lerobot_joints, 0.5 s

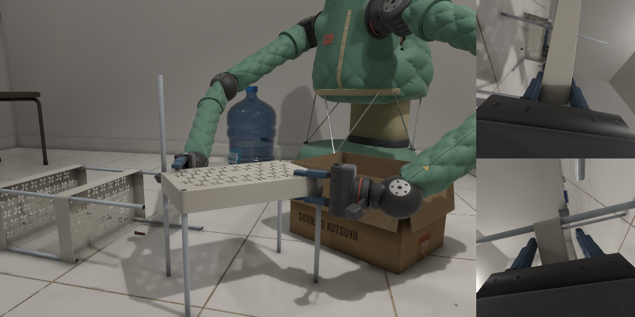R joints 63 1 -103 50 -108 -28 95, 947 302 243, 54 84 1, -1 1 -100, 76. L joints 26 68 -61 84 16 50 -47, 721 488 251, 59 -81 2, -1 1 100, 46. Torso joints 186. Camera 1219 1094 461, -48 -86 -19, -87 49 -1
{"right_j1.pos": 63.3, "right_j2.pos": 0.9, "right_j3.pos": -103.3, "right_j4.pos": 49.6, "right_j5.pos": -108.1, "right_j6.pos": -27.9, "right_j7.pos": 94.7, "right_grip.pos": 69, "left_j1.pos": 26.4, "left_j2.pos": 68.2, "left_j3.pos": -60.8, "left_j4.pos": 84.1, "left_j5.pos": 15.7, "left_j6.pos": 49.5, "left_j7.pos": -47.0, "left_grip.pos": 41, "t1.pos": 185.8}

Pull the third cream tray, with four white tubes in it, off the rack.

{"right_j1.pos": 63.7, "right_j2.pos": -1.9, "right_j3.pos": -104.8, "right_j4.pos": 45.1, "right_j5.pos": -109.1, "right_j6.pos": -28.7, "right_j7.pos": 98.0, "right_grip.pos": 69, "left_j1.pos": 26.1, "left_j2.pos": 67.9, "left_j3.pos": -60.5, "left_j4.pos": 83.8, "left_j5.pos": 16.1, "left_j6.pos": 50.2, "left_j7.pos": -47.5, "left_grip.pos": 33, "t1.pos": 185.8}
